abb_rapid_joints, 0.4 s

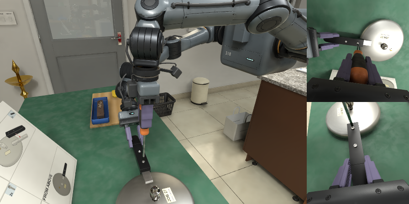R joints 81 -7 -95 26 -47 32 -130, 665 131 55, 8 70 -71, 99 -11 0, 33. L joints 114 9 -133 45 -77 43 113, 668 230 215, 5 -1 -100, 16 99 0, 30. Torso joints 392. Base. Camera 827 649 499, -36 -81 -45, -91 41 0
T_ROB_R: MoveAbsJ [80.6,-7.5,-94.9,26.5,-47.3,31.5,-130.1], vmax, fine, tool0;
T_ROB_R: g_MoveTo 32.5;
T_ROB_L: MoveAbsJ [114.1,9.4,-133.4,45.0,-76.5,42.8,113.5], vmax, fine, tool0;
T_ROB_L: g_MoveTo 29.6;
Set_torso [392.2];
Set_base [0.0,0.0,0.0];

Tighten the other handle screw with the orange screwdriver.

T_ROB_R: MoveAbsJ [80.6,-7.6,-95.0,26.3,-47.2,31.8,-130.1], vmax, fine, tool0;
T_ROB_R: g_MoveTo 0.7;
T_ROB_L: MoveAbsJ [112.4,9.8,-129.1,43.4,-79.5,38.6,149.8], vmax, fine, tool0;
T_ROB_L: g_MoveTo 0.2;
Set_base [-0.1,0.0,0.0];
